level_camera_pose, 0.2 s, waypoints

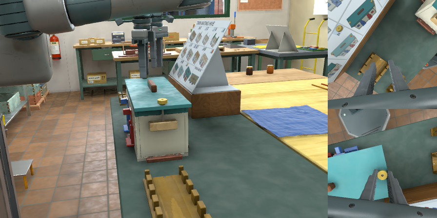R -80 208 1156, 0 100 0, 19 0 98, 24. L -37 206 1376, 0 100 0, -55 0 -83, 33. Base. Camera 393, -1 29 96, 100 3 0
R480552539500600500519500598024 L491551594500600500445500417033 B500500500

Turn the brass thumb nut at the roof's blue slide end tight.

R480552539500600500572500570000
